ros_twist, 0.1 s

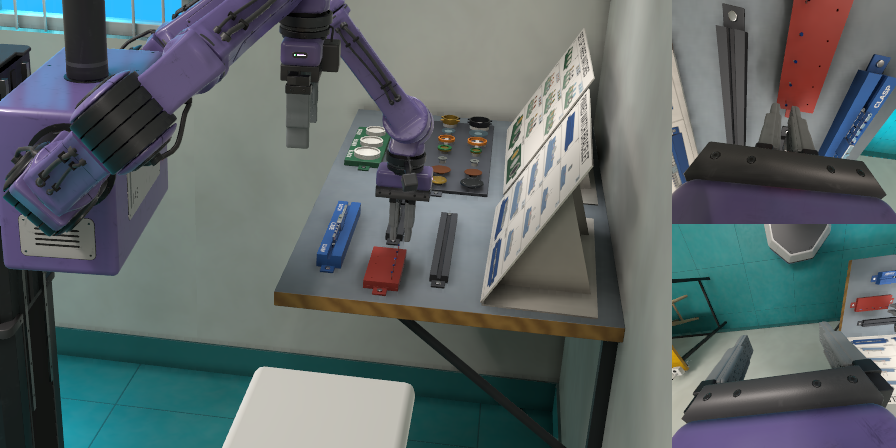R 387 -173 391, 0 0 -100, 0 100 0, 94. L 523 269 50, 0 0 -100, -100 8 0, 14. Base. Camera 530 -1562 868, -6 91 -40, 100 8 3

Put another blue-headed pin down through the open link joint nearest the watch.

right_twist: {linear: {x: 0.000, y: 0.000, z: 0.000}, angular: {x: 0.00, y: 0.00, z: 0.00}}
right_gripper: {position: 0.094}
left_twist: {linear: {x: 0.000, y: 0.000, z: 0.000}, angular: {x: 0.00, y: 0.00, z: 0.00}}
left_gripper: {position: 0.014}
cmd_vel: {linear: {x: 0.000, y: 0.000}, angular: {z: 0.00}}
